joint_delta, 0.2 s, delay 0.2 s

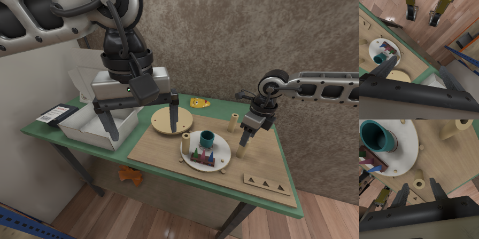R joints 109 69 -119 111 -87 78 10, 397 -326 118, 0 0 -100, 51 -86 0, 54. L joints 105 17 -80 106 -72 100 -89, 341 10 282, 0 0 -100, 0 100 0, 110. Torso joints 400. Base. Camera 123 -18 483, 75 -16 -64, -21 -98 0

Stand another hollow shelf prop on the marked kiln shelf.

R461493489493473458505500 B500500500
